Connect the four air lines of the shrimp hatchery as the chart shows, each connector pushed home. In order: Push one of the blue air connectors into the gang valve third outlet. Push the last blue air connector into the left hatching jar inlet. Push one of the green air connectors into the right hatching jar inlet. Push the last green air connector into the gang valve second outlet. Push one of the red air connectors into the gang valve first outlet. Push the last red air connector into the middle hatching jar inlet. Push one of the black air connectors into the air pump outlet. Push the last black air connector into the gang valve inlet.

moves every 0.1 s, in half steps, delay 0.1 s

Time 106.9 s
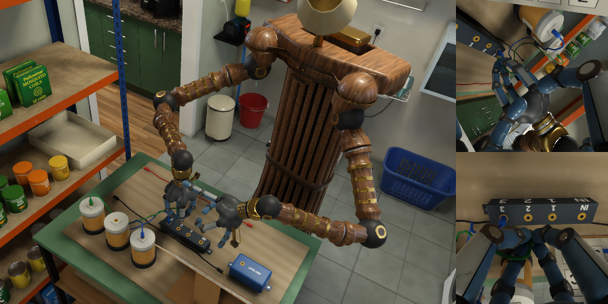C541 R486807507500600490522490403007t500485678i512500679m501511678r486500681e460742614 L507774480422556527463493407028t500524663i646500657m500476663r354500658e662763466

hold
R498498504
R496498504
hold
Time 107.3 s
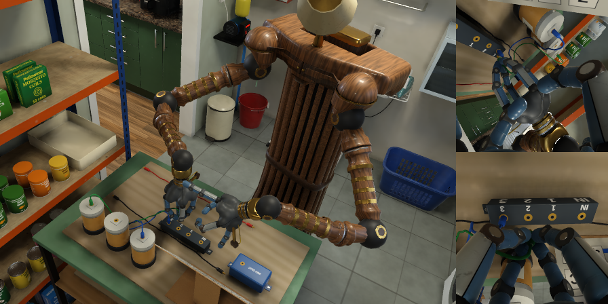C541 R486807507500600490522490403007t500485678i512500679m501512678r486500681e459742615 L506774480422556527463493407028t500524663i646500657m500476663r354500658e662763466

hold
hold
hold
R500514504500500498500
R499530506500500496500
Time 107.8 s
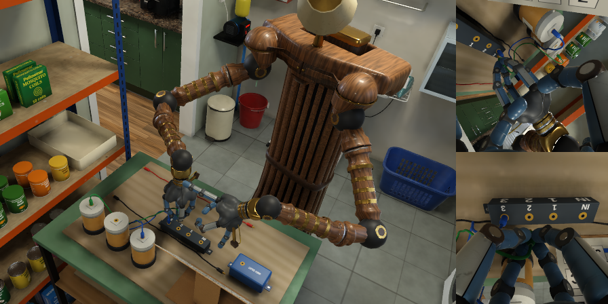C541 R485808507501600490522490403007t500485678i512500679m501512678r486500681e460742615 L507774480422556527463493407028t500524663i646500657m500476663r354500658e662763466

R500536504
R500536502
R502530502e504508498
R502522504
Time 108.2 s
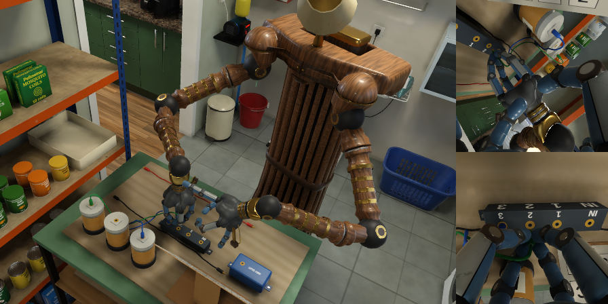C541 R485816507502600491522490403007t500485678i512500679m501512678r486500681e461746615 L506774480422556527463493407028t500524663i646500657m500476663r354500658e662763466

R500514504t500522486i472495481m501476485r535498475
R500510502t500521486i473495482m501478486r533498476
R500510502
R502510502t500521487
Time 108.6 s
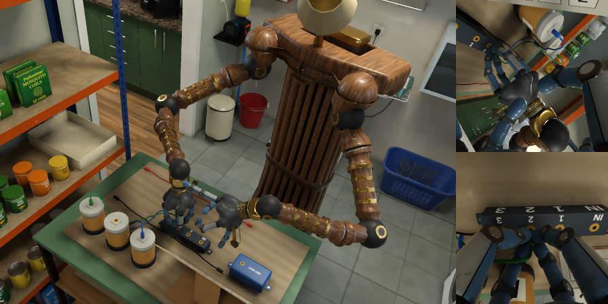C541 R485819507502600491522490403007t500485678i512500679m501512678r486500681e462747616 L507774480422556527463493407028t500524663i646500657m500476663r354500658e662763466

Rt500522486i472495481m501476484r535498475
Rt500524484i468495478m501473481r538498471
Rt500527481i465495474m501470478r541498467
Rt500528480i463495472m501468476r543498465
